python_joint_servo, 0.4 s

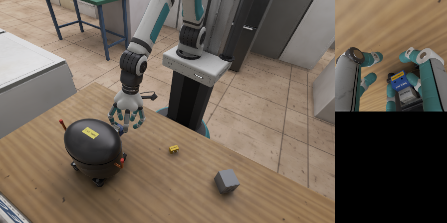R joints -6 23 110 -3 34 3, 612 51 90, 22 -1 -98, 97 8 22, 60, tips 0 -38 147, 35 -12 146, 23 31 147, -23 31 147, -35 -12 147. Torso joints 608. Base. Camera 925 414 635, -61 -35 -71, -58 81 9
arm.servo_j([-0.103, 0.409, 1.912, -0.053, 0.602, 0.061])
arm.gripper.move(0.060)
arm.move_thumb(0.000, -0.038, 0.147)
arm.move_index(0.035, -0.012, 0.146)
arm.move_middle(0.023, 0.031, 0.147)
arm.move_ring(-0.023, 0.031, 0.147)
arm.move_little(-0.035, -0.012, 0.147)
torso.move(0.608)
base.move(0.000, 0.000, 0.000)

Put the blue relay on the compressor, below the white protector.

arm.servo_j([-0.102, 0.425, 1.889, -0.056, 0.613, 0.071])
arm.gripper.move(0.045)
arm.move_thumb(0.000, -0.037, 0.147)
arm.move_middle(0.013, 0.029, 0.145)
arm.move_ring(-0.014, 0.030, 0.144)
arm.move_little(-0.036, -0.012, 0.147)
